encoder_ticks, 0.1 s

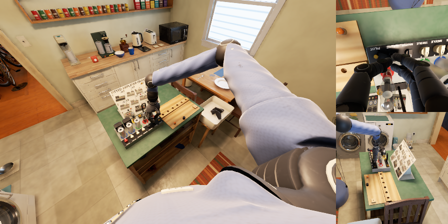R joints 91 27 -115 99 -62 0 57, 735 -71 958, -5 7 -100, -23 97 8, 0, tips 0 -9 176, 15 10 178, -15 7 176. Torso joints 901. Base. Head -17 49. Camera 149 -13 1717, 62 -20 -76, -29 -96 1
3079,2359,742,3179,1339,2052,2702,0,0,-9,176,15,10,178,-15,7,176,901,0,0,2048,1856,2600

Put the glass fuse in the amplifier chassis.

3078,2357,739,3184,1340,2037,2707,0,0,-6,174,15,3,175,-15,7,176,901,0,0,2048,1856,2600
